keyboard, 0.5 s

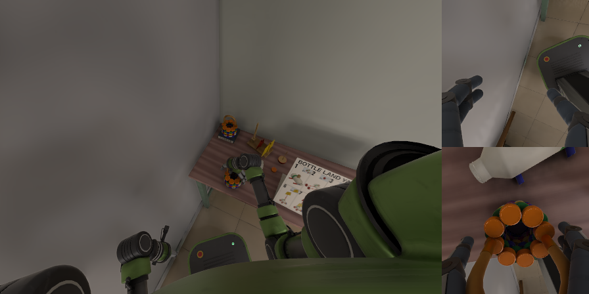R 69 859 384, 0 100 0, 85 0 -53, 126, tips 0 -75 145, 12 73 146, -12 74 146. L -257 824 28, -27 96 11, 92 29 -25, 100, tips 0 59 145, 12 -58 147, -12 -58 146. Base. Camera 1784, 0 83 55, 100 0 0

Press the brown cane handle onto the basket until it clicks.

R> r9 w2 thumb 0 1 1 index 0 0 1 middle 0 -1 0 L> w1
